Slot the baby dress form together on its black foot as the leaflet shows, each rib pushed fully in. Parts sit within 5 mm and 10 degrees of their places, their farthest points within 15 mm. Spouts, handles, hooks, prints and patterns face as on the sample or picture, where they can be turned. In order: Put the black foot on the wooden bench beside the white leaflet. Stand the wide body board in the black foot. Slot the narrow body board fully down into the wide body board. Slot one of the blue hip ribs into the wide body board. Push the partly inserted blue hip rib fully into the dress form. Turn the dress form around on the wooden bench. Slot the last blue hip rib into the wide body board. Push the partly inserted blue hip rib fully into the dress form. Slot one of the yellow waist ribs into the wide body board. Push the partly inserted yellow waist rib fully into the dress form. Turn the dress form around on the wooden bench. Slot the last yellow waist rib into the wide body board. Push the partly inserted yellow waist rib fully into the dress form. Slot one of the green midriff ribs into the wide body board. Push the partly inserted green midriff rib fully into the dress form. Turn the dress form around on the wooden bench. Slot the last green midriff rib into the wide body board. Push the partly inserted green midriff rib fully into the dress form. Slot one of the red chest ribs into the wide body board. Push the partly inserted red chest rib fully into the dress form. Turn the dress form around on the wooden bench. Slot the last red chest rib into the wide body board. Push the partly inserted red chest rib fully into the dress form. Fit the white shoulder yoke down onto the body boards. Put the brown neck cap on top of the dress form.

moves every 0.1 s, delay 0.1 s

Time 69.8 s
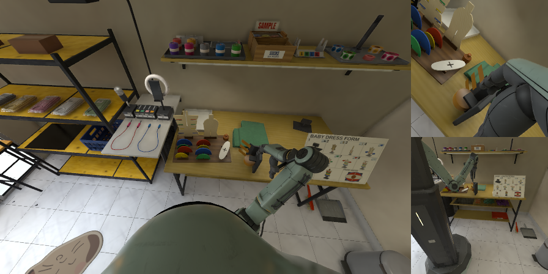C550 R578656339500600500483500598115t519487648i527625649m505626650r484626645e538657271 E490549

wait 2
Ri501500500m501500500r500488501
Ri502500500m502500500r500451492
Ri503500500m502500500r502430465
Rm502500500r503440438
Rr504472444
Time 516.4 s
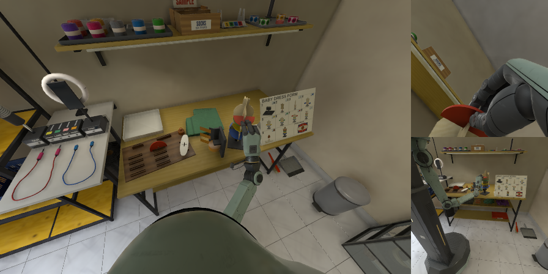C548 R551622380499492600492401492000t519547648i530564649m509564650r486552568e509668256 E489548

hold
hold
R500497506499500504500
R501495512498500508500
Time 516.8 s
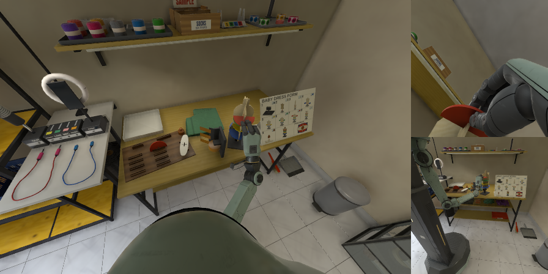C548 R551621381499493600494400493000t519547648i530564649m509564650r486552568e509668257 E489548

R501499510497500506500
R501505505
R500510504501500500500i497486494m497482490
R500512505504500499500
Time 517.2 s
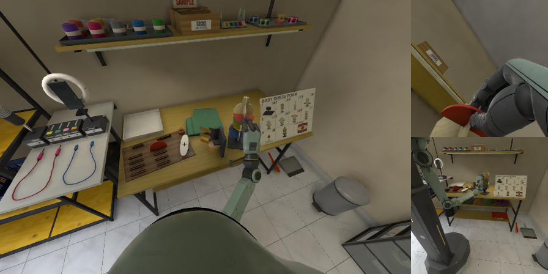C548 R552622384499493600499400493000t519547648i531564649m511564650r486552568e510667259 E489548

R501501505500500500500
R501491504495501501500
R500495496497501501500
R498503488502500500500
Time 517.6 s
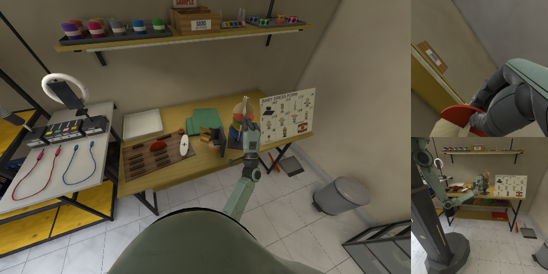C548 R552620383500495600500400495000t519547648i530564649m512564650r486552568e509668257 E489548

R498504489t503531486
hold
hold
hold
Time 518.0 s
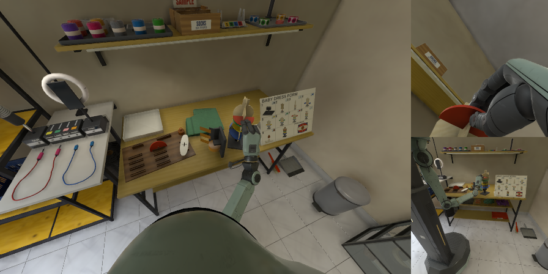C548 R551621380500493600500400493000t519547648i530564649m512564650r486552568e508668255 E489548

Rt502516494i499493497m496490495
Rt499500500i500499500m500499500
Rt500499500i500501500m501500500
Rm501501500
Rt500500499i500501499m500501499
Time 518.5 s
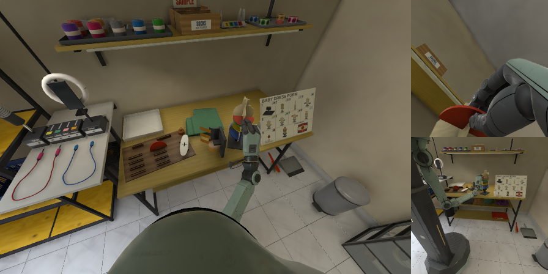C548 R551621380500493600500400493002t519544649i531565650m512565651r486552568e508668256 E489548

R500500500i500501499m500501499
Rt500496499i500505500m500505499r500500501
Rt500494500i500507501m500508500r500498505
Rm498506500r500499506
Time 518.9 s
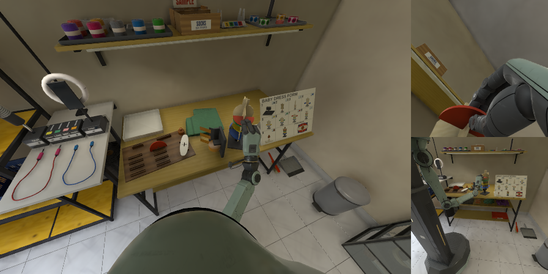C548 R551621380500493600500400493007t519542648i531568649m512569650r486552568e508668256 E489548

Rt501499501i500502501r500499506
R499500495m497500500r500499506
R498501486499499500500m498499500r500498505
R500499477498497502500t500501500r500498504
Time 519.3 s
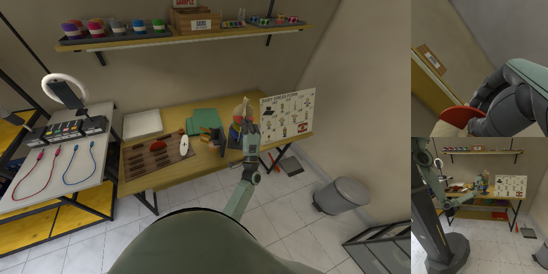C548 R551621379499493600500400493014t519539649i531572650m509573650r486550576e507668253 E489548

R505494471496493505500
R509492472494491506500
R513491479492490507500r500500501
R515490487491489509500
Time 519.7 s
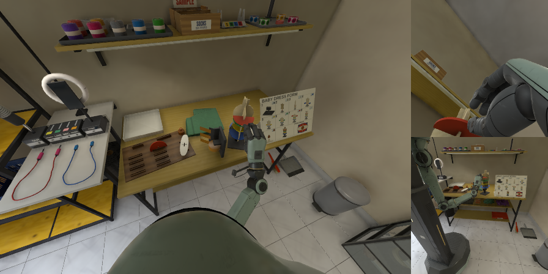C548 R553619367489501599507400501013t519540649i531572650m508572650r486548579e506669249 E489548

R517490493490489510500
R518491497489489510500
R517492500488490510500
R517492502487490510500
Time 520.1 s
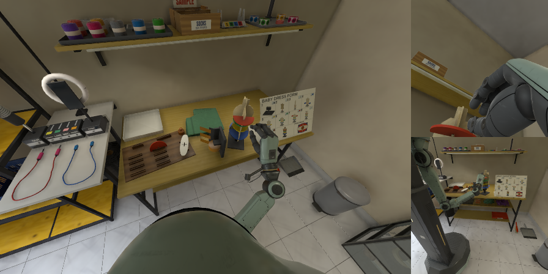C548 R560616364472513595519404519013t519540649i531572650m508572650r486548580e514667254 E489548

R516492504487491511500
R515493505487492511500
R514494506486493510500
R514494508485493510500
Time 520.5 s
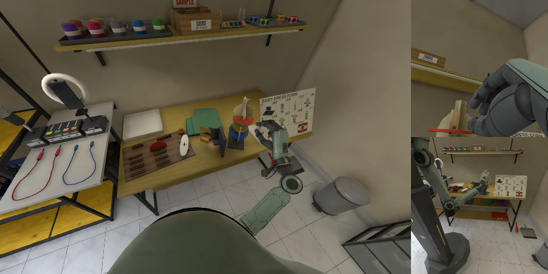C548 R566613366456526586530414541013t519540649i531572650m508572650r486548580e525664261 E489548

R513494509485494511500
R512495509485495510500
R511496510485496510500
R510497511485496510500
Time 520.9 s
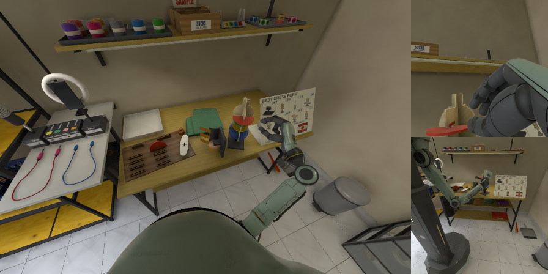C548 R571612369444536574538431562013t519540649i531572650m508572650r486548580e536659268 E489548

R509498512485496510500
R508498513484497510500
R507498514484498510500
R506499514484498509500
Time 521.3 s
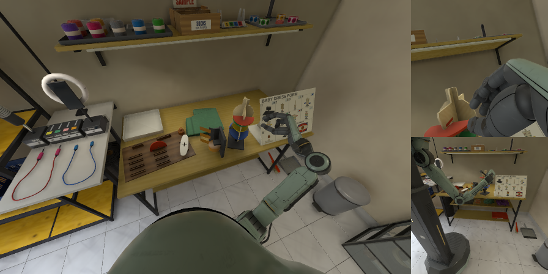C548 R574611374433542561543455578013t519540649i531572650m508572650r486548580e545652275 E489548

R503500514484499509500
R501501514484499509500
R498504515485499509500
R496506516485500508500
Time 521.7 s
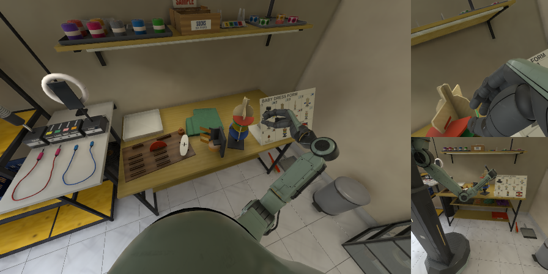C548 R575612381424545547546485588013t519540649i531572650m508572650r486548580e551644283 E489548

R491508516487500507500
R488509513491500505500
R491506508495500502500
hold
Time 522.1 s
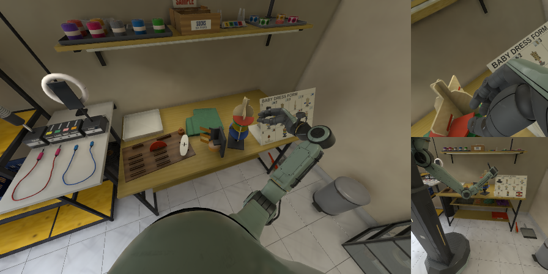C548 R571616386421545541546501589013t519540649i531572650m508572650r486548580e551642288 E489548

hold
hold
hold
Rt500492502i501512501m500504501r500500501
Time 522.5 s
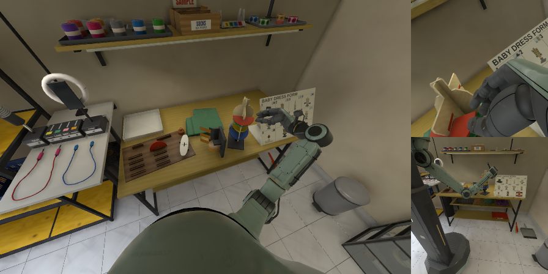C548 R571616386421546541546501589013t519540649i531572650m508572650r486548580e551642288 E489548

Rt498467502i501539498m500521501r500499512
R500500500t498441494i500561490m499556494r497525544
Rt500431480i496567477m498567484r496578551
Rt501448476i495543479m497555479r496598530
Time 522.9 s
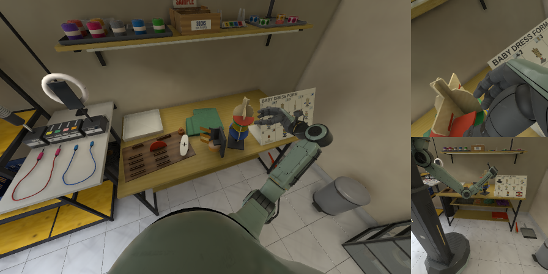C548 R571616386421546541546501589099t518497649i532621646m508610649r485557611e551642288 E489548

Rt500472481r500575502
Rt501490490i499508493m499513491r502539487
Rm499507495r502516491
R499500500t501501499i500501500m500500501r501504499
